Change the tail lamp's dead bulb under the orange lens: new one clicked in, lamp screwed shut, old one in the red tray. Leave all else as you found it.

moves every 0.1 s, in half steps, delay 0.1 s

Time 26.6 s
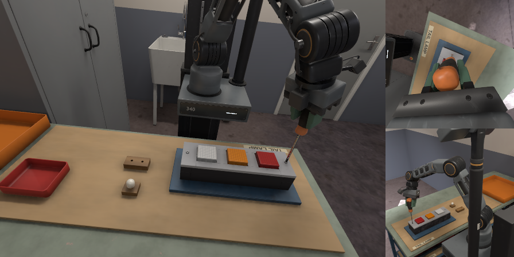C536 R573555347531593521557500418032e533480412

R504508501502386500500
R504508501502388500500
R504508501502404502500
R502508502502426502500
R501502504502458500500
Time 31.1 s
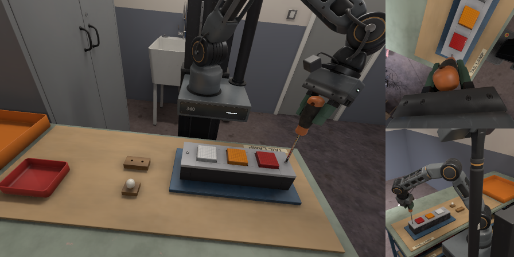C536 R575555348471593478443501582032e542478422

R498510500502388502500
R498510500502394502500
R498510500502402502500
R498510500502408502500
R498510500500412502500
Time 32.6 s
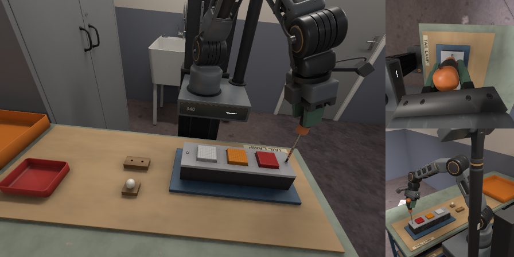C536 R574555348534593509526500403032e531477418

R502514500502386502500
R502514502502386502500
R502514502502386502500
R500514502502392502500
R500512502502412502500
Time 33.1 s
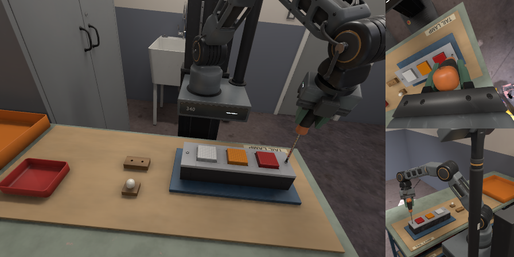C536 R574555347508594534597500475032e539486405

R500510502502438502500
R498502502
R498496502502502502500
R496494503502532500500
R497494505502558500500
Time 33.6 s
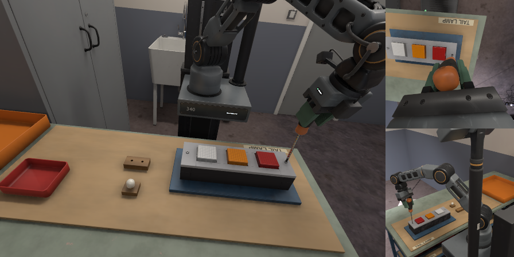C536 R574555347493594534598501519032e542489404

R498496502500584500500
R498498500500602500500
R498498502500610500500
R498498502500612500500
R498500502500612500500
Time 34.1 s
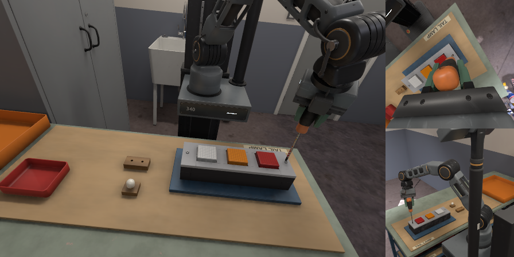C536 R574554348520593530581501442032e536483409

R498500502498610500500
R498498502498610500500
R501498504500610498500
R502498502500610498500
R502498502500604500500
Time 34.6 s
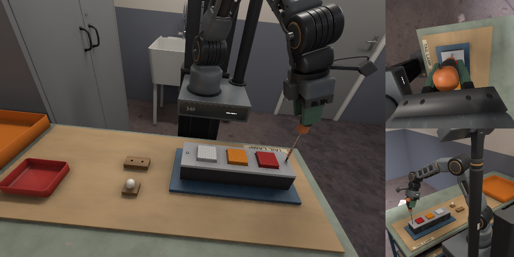C536 R574554348536593497489501401032e530474423

R502498502500596500500
R502500502500588498500
R502500500500586498500
R502500500500586498500
R502498500500588500500
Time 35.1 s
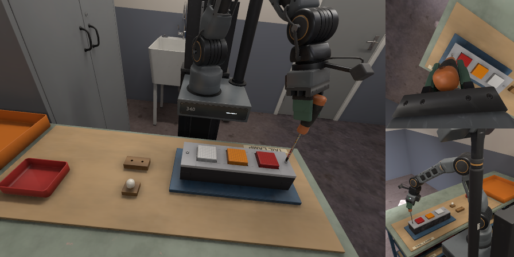C536 R574554349520593470416501446032e530471432

R502498500500588500500
R502498498500592498500
R502500498500598498500
R502500498500604498500
R502502498500612498500
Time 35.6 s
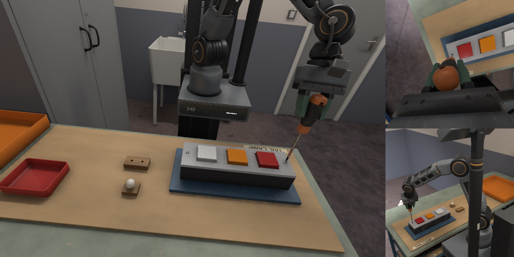C536 R574554348490593466404500528032e536473429

R500502498500612498500
R500500498498600500500
R500500500498580500500
R500500500500552500500
R500500500500522500500
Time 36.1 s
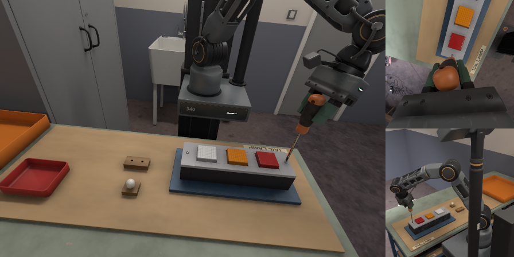C536 R575554348466593487467501594032e544480419

R500500500
hold
hold
R500504498
R500508498
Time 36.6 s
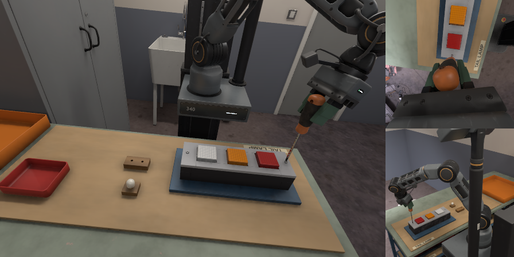C536 R575554348465593491476501597032e545481417

R500510500
R498510500500496500500
R498510500500474500500
R498510502500448502500
R498510502500420502500
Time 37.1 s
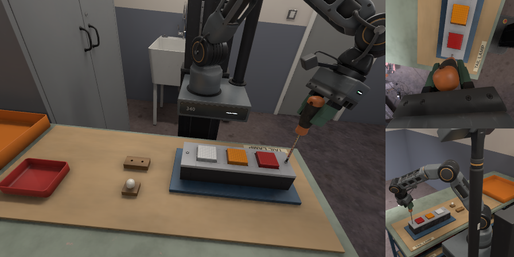C536 R575555348467593488468501595032e545480418

R498510502500398500500
R498510500502388500500
R498510500502388502500
R500510500502394502500
R498510500502404502500
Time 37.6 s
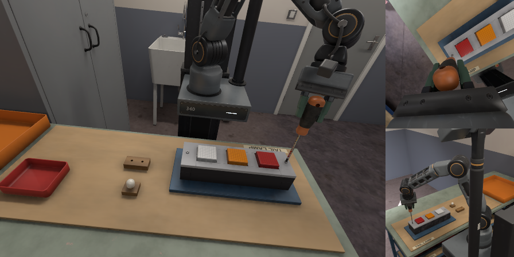C536 R575555349489593465406501533032e536473429

R498510500502412502500
R498510500500414502500
R498510500500414502500
R498510498502416502500
R498510498502414502500
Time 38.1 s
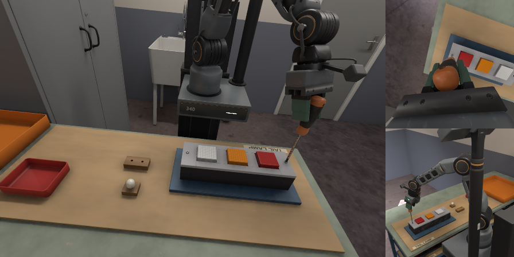C536 R574555349519593468413501452032e530471432

R498512500500410502500
R500512500500404502500
R500512498503396504500
R500512498503388504500
R500512500500386502500
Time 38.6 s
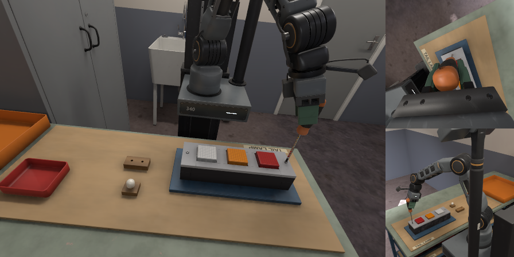C536 R574555348536593494481501402032e530474424

R500512500500386500500
R500512500502388502500
R502512500502388502500
R502512502502386502500
R502512502502386502500
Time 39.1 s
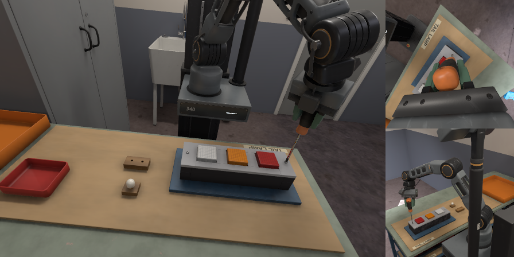C536 R574555347523593528577500436032e535483409

R502512502502390502500
R500512502502410502500
R500510502502434500500
R498502502
R498496502502500502500
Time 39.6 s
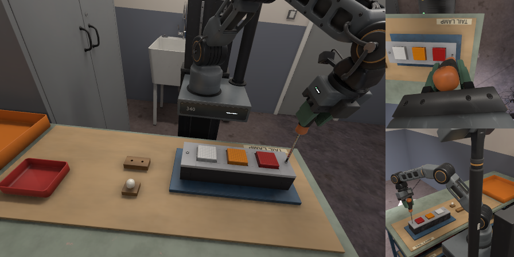C536 R574555347493594534598501518032e542489404

R498494502502530500500
R496492503502556500500
R496496503500582500500
R498498502500602500500
R498498502500610500500
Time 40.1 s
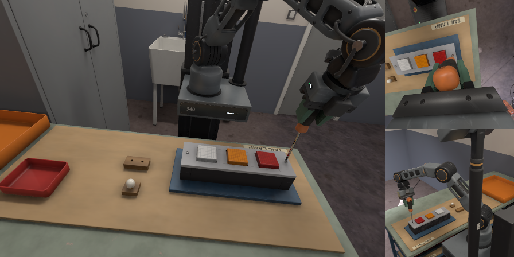C536 R574554347506593535598501482032e539487405

R498500500500610498500
R498500502500610498500
R498498502500610500500
R500498502500610500500
R500498502500610500500
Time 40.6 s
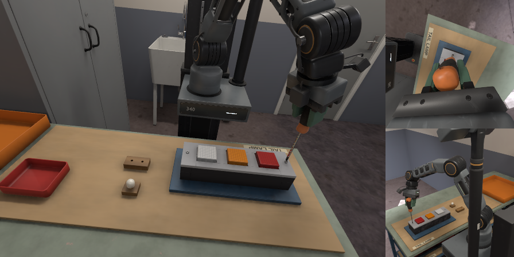C536 R574554348534593513533501406032e531477417

R501498504500610500500
R503498504500608500500
R502498502500600500500
R502500500500590498500
R502500500500586498500
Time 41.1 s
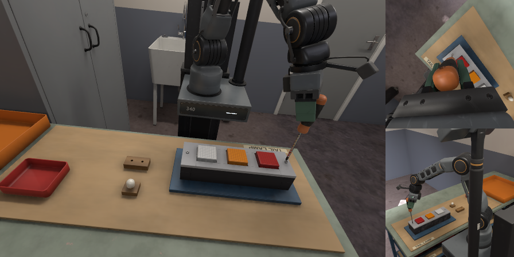C536 R574554349528593478437501422032e529472430

R502498500500586500500
R504498499500586500500
R504500499500588498500
R502500500500592498500
R500500498500598498500
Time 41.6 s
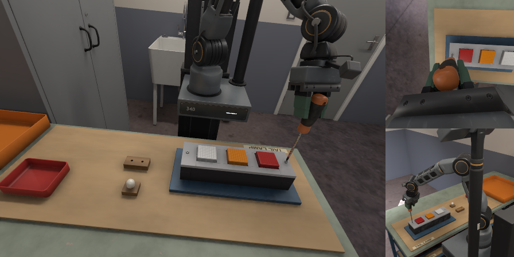C536 R575554349503593464400501492032e533471432

R500500498500606498500
R502500498500610498500
R502500498500612500500
R500500498498600500500
R500502498498582500500
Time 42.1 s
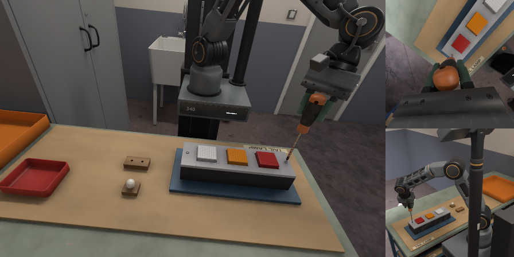C536 R575554348472593478439501579032e542477423

R500500500500552498500
R500500500500524500500
R498500500
hold
hold
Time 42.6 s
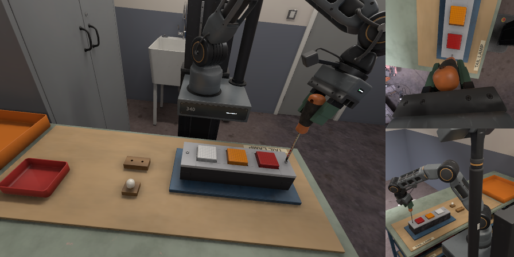C536 R575554348465593491477501597032e545481417

R500504500
R502508498
R502510498
R498510500500496500500
R498510500500474500500
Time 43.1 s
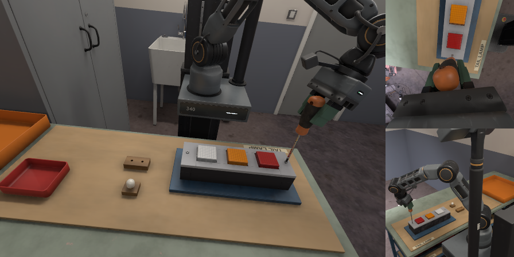C536 R575555348465593491476501597032e545481417

R498510502500446500500
R498510502500418500500
R498510500500398500500
R498510500502390502500
R498510500502390502500
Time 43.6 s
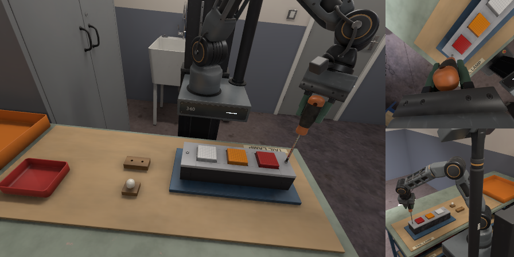C536 R575555348479593470421502561032e540476425

R498510500500396502500
R498510500500404500500
R498510498502410502500
R500510498502414502500
R498510500500416502500
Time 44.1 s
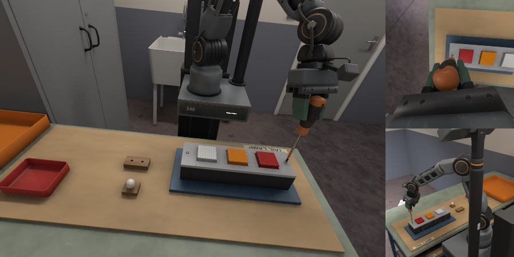C536 R574555348511593465404502474032e532471432

R498510500500414502500
R498510498500414502500
R498512498500410502500
R500512500500400502500
R500512500501390504500
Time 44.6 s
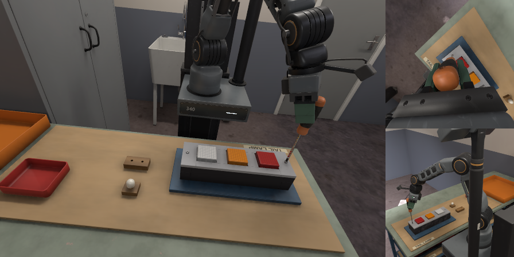C536 R574555348534593484454501411032e529472428

R500512498503388504500
R500512498502388502500
R500512500500386500500
R500512502500386500500
R502512502500386502500
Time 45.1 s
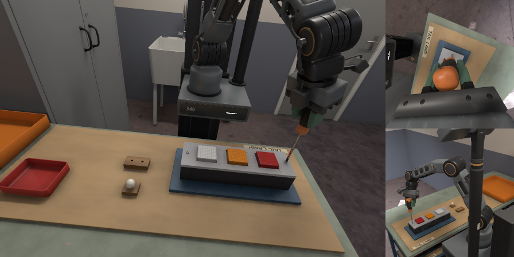C536 R574554347530593520555500416032e532479414

R502512500502388502500
R502512500502386502500
R500512502502392502500
R500512502502410502500
R500510502502438502500
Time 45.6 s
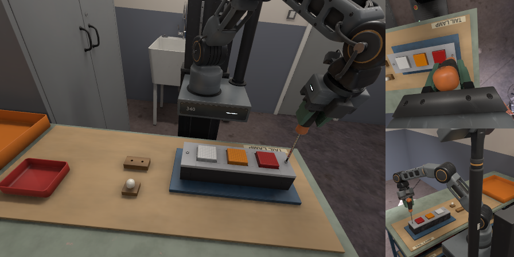C536 R574554347499594535600501502032e540488404

R498502502
R498494502502502500500
R496492503502530500500
R496494503500554500500
R498498502500576500500
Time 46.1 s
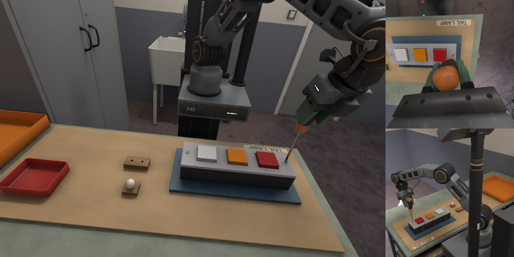C536 R574554347497593536600501506032e542488404

R498498500500592500500
R498500500500600500500
R498500502500602498500
R498498502500600498500
R498498502500600500500
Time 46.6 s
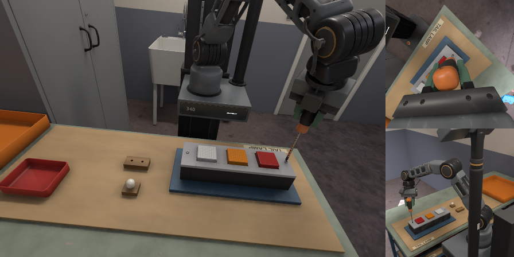C536 R574554348527593525567501425032e535482410

R500498502500600500500
R500498502500602500500
R500498502500602500500
R500500502500600500500
R502500502500598500500
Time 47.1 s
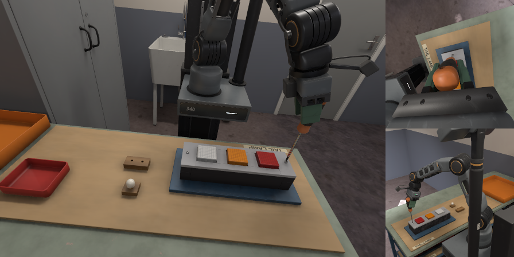C536 R574553348536593493478501403032e530474423

R502498502500596500500
R502498502500590498500
R502500500500586498500
R502500500500576498500
R502498500500564500500
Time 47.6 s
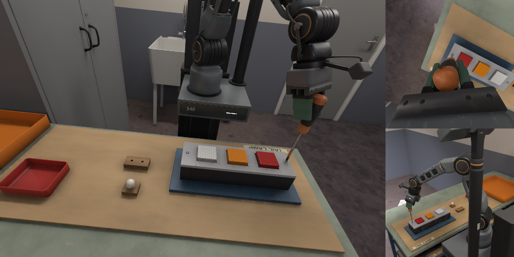C536 R574554348518593468412501453032e530471432

R500498500500542500500
hold
R500500500
hold
hold
hold
